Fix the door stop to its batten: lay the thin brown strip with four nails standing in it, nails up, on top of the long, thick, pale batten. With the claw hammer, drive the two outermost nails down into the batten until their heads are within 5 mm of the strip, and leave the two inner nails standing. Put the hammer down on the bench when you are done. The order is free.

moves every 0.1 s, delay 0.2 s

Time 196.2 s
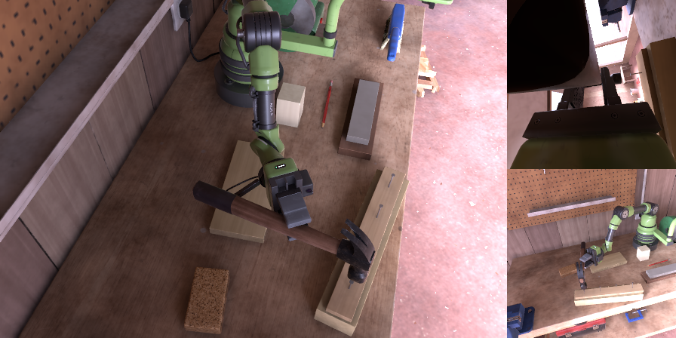C552 R521663348526500403504600501031

R500519499504500507500
R500558500509500517500
R500497500499500499500
R501442502490499482500
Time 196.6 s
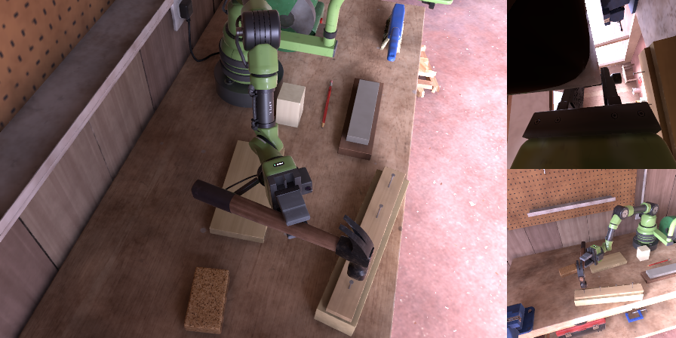C552 R521663348525502403503600503031

R501488501499500498500
R500553499508500516500
R501529500504500508500
R501448501490500483500
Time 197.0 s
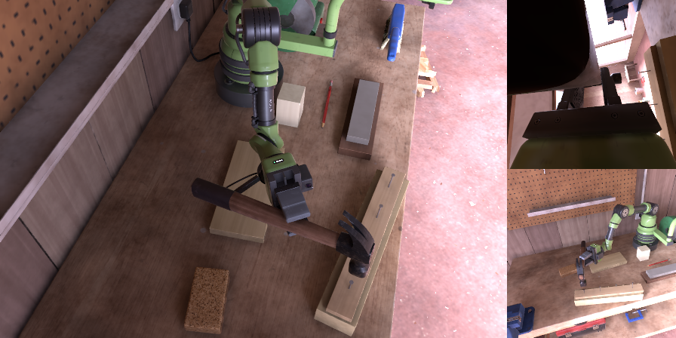C552 R521664348525502403502600502031

R502464502496499490500
R499535499506500512500
R499552500508500515500
R500478501495500492500
